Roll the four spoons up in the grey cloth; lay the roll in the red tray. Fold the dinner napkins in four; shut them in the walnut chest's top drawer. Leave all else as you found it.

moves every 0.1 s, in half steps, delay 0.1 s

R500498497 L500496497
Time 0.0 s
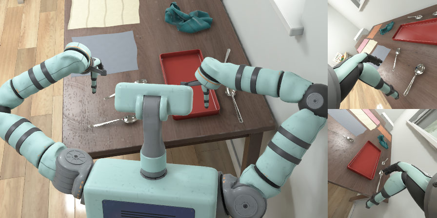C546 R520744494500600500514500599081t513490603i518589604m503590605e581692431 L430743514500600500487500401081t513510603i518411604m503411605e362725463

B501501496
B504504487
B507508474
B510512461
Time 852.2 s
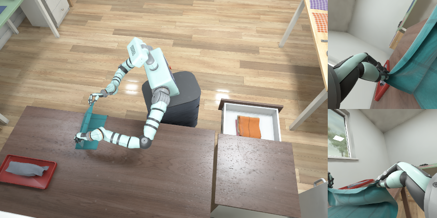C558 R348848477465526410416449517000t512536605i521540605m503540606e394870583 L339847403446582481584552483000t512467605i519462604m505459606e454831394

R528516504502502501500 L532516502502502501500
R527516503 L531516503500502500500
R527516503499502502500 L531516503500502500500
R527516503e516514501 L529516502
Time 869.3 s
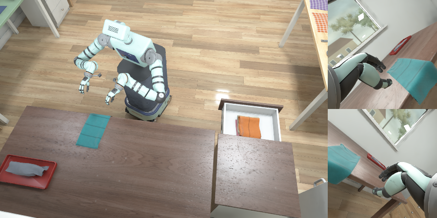C558 R330846506485586452459450424030t513518605i518561605m504561605e300853593 L385837475467586461542550576030t513482604i518439605m504440605e475840486

B503441561
B503446556
B502451552
B502456546
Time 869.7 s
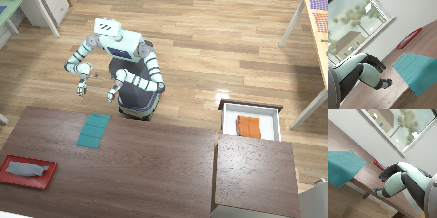C558 R328846500495586450473450417030t513518605i518561605m504561605e282853580 L387837480475586456527550582030t513482604i518439605m504440605e474840508

B501462540
B501467534
B501474527
B500481520
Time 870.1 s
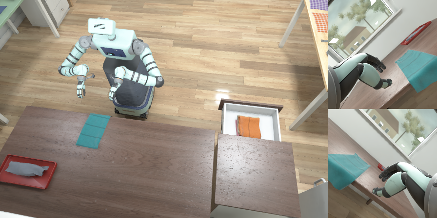C558 R327846496501586449483450415030t513518605i518561605m504561605e272853569 L389837484480586453517550585030t513482604i518439605m504440605e471840523

B500488512
B500495505
hold
hold
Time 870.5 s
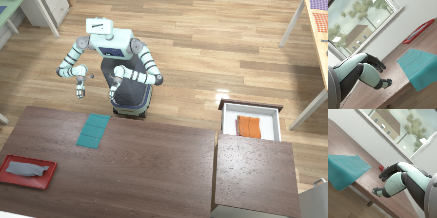C558 R327846495502586449486450414030t513518605i518561605m504561605e269853565 L389837485482586452515550585030t513482604i518439605m504440605e470840527

hold
hold
R502502501496500500500t500499500i500502500m500502500 L498504503496500502500t500503500i500497500m500496500
R509510501490500501500t500493500i500507500m500507500 L498514503491500503500t500509500i500491500m500491500
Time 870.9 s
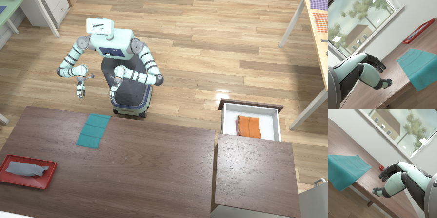C558 R328846495502586449486450415030t513518605i518561605m504561605e269853566 L389837485481586452514551585031t513482604i518439605m504440605e470840527

R515522503483498501500t500487500i500513500m500513500 L498526503483502504500t500514500i500486500m500486500
R519530500478498500500t500483500i500516500m500516500 L497538505480504506500t500517500i500483500m500483500
R522536500473498501500t500482500i500518500m500518500 L494544506476504508500t500518500i500482500m500482500
R523538501470496502500t500483498i500514499m500517499 L494546506473502509500t500516499i500485499m500484500
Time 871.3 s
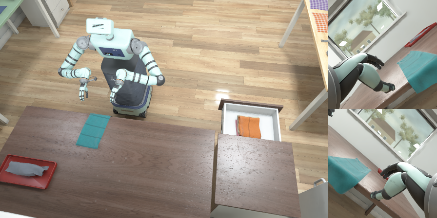C558 R331852494502578438487439422059t513504605i518575606m504575606e269857569 L388844485477578442514562577062t513498604i518423605m503423605e473846532

R524538499471496500500i500509499 L494548506471502508500e514534530
R524540499471496500500i500505499m500506500 L492550505471504508500e512530529
R524540499470496502500i500503499 L493550503471504508500e508530529
R523538498470496502500 L492546505471504508500e501532527
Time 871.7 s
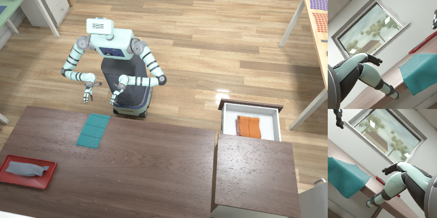C558 R337861494503563422490423437081t513491603i518588604m504589605e271864575 L387856485471563427511577562081t513511603i518411604m503411605e476855539

R518536498470496502500t500499500 L493542503471504508500e498530522
R517532496470496502500 L493538500471504508500e492526516
R513528494470496502500 L491532496471504508500
R510526492470496502500 L490528493471504508500
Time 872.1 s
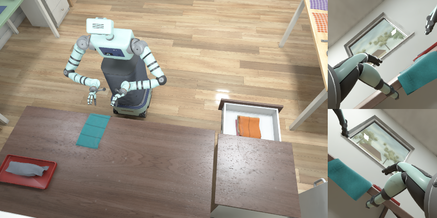C558 R341869492505544410493411456081t513489603i518586605m504589606e274869577 L385865485466544417508589544081t513511603i518411604m503410605e475861544

R508526491472496503500 L490526493471504505500
R508524491471496505500e521508490 L490524493471504505500
R508524491471496505500e524508485 L488524492471504508500
R508522491472496503500 L489524491472504506500
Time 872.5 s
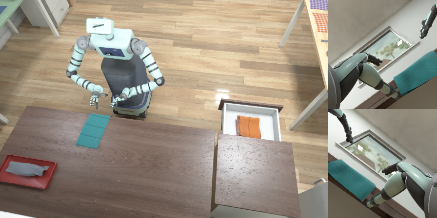C558 R343874489507523403497403477081t513489603i518586605m504589606e278872577 L382871482462523410504597523081t513511603i518411604m503410605e471866546

R507522490472496503500 L491524492473504504500
R507520493475498503500 L493520493475502505500
R505514496482498502500 L493514496481502504500
R504508498489498502500 L494506498487502501500
